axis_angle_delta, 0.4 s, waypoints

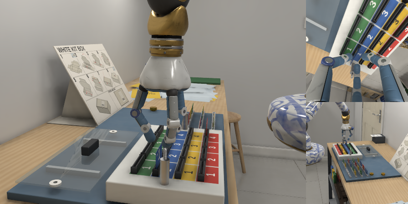R 456 302 119, 1 0 -100, -100 1 -1, 27, tips 0 -22 147, 18 11 147, -18 10 147. Base. Camera 360 818 298, 21 -95 -21, -97 -22 2

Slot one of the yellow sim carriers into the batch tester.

position: -1.6 -7.6 3.1; rotation: -0.01 0.01 -1.00 23.0; gripper: 2.7; thumb: 0.0 0.0 0.0; index: 0.0 0.1 0.0; middle: 0.0 0.0 0.0
base: 0.0 0.0 0.0
